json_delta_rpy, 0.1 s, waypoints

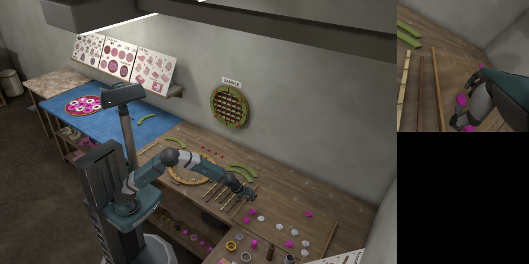R 539 463 73, 0 0 -100, 74 68 0, 30, tips 16 16 107, 16 78 108, 6 44 74. Base. Camera 1002 -587 1393, -49 64 -59, 80 60 -1

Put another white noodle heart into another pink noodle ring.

{"arm": {"position": {"x": 89.9, "y": -14.3, "z": -15.4}, "rotation": {"roll": 0.0, "pitch": 0.0, "yaw": -5.6}, "thumb": {"thumb_x": 0.0, "thumb_y": -0.2, "thumb_z": -0.3}, "index": {"index_x": 0.5, "index_y": -0.1, "index_z": 0.1}, "middle": {"middle_x": 0.0, "middle_y": 0.1, "middle_z": -0.2}}, "base": {"forward": -0.1, "left": 0.0, "turn_left": 0.0}}
